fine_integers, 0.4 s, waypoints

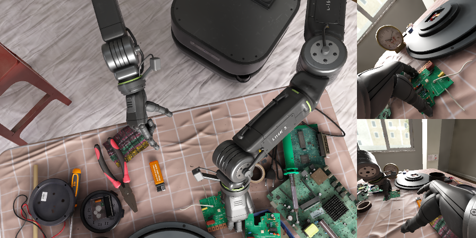R 657 124 102, -8 72 -68, 96 25 15, 53, tips 13 -6 104, 13 84 105, 5 37 63, -9 34 55, -18 32 50. L 714 360 13, -1 -1 -100, -68 -74 2, 81, tips 12 9 104, 19 -87 105, 5 -87 105, -8 -34 49, -18 -35 43. Camera 782 263 925, -20 -14 -97, -56 83 -1
65707,12421,10159,-14496,-20097,-7962,5340,1274,-568,10419,1299,8390,10496,487,3672,6276,-862,3377,5546,-1838,3248,5019,71435,36033,1324,29123,-11356,-32,8060,1242,910,10364,1946,-8727,10484,498,-8666,10541,-815,-3385,4854,-1826,-3481,4344

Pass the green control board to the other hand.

65713,12434,10149,-14497,-20098,-7958,5390,1270,-612,10421,1295,8402,10485,480,3643,6321,-865,3389,5595,-1812,3233,5041,70868,34868,5154,28907,-11851,-39,6828,1329,-329,10671,1901,-8121,10663,499,-8196,10601,-811,-3551,4705,-1808,-3553,4284
